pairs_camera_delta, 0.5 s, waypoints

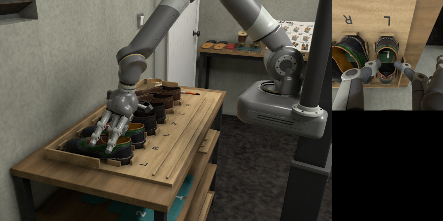R -171 85 1138, -22 88 43, -35 34 -87, 33, tips 0 -30 176, 30 124 157, 0 27 178, -30 125 157. Base. Camera 641, 2 -92 -39

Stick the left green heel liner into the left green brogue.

position x=-13 y=-36 z=-9 rotation rx=-4.0 ry=+12.7 rz=+5.2 grip=+69 thumb thumb_x=+0 thumb_y=-38 thumb_z=+0 index index_x=+0 index_y=+0 index_z=+0 middle middle_x=+0 middle_y=+38 middle_z=+0 ring ring_x=+0 ring_y=-1 ring_z=+0 | base forward=+0 left=+0 turn_left=+0.0
